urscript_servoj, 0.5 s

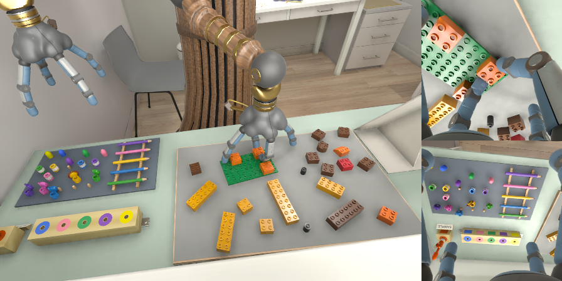R joints 35 43 -88 100 43 -98 -30, 585 -41 269, 0 0 -100, 0 100 0, 195, tips 0 -110 179, 109 0 179, 0 109 179, -109 0 179. L joints -67 26 135 99 -18 -81 -19, 341 457 44, -1 -1 -100, -67 -75 1, 25, tips 0 23 178, 116 0 177, 0 -22 178, -115 0 177. Torso joints 612. Base. Camera 807 642 595, -55 -45 -71, -56 82 -9
servoj([0.6182, 0.7460, -1.5400, 1.7449, 0.7553, -1.7184, -0.5216]) # right
rq_move(0) # right
set_thumb([0.000, -0.110, 0.179]) # right
set_index([0.109, 0.000, 0.179]) # right
set_middle([0.000, 0.109, 0.179]) # right
set_ring([-0.109, 0.000, 0.179]) # right
servoj([-1.1771, 0.4520, 2.3501, 1.7243, -0.3221, -1.4124, -0.3288]) # left
rq_move(223) # left
set_thumb([0.000, 0.023, 0.178]) # left
set_index([0.116, 0.000, 0.177]) # left
set_middle([0.000, -0.022, 0.178]) # left
set_ring([-0.115, 0.000, 0.177]) # left
set_torso([0.612])
set_base([0.000, 0.000, 0.0000])

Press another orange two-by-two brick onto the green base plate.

servoj([0.6191, 0.7461, -1.5402, 1.7479, 0.7552, -1.7202, -0.5203]) # right
servoj([-1.1760, 0.4567, 2.3502, 1.7419, -0.3227, -1.4251, -0.3355]) # left
rq_move(209) # left
set_thumb([0.000, 0.031, 0.178]) # left
set_index([0.122, 0.000, 0.174]) # left
set_middle([0.000, -0.030, 0.178]) # left
set_ring([-0.122, 0.000, 0.174]) # left
set_base([0.000, 0.000, -0.0002])
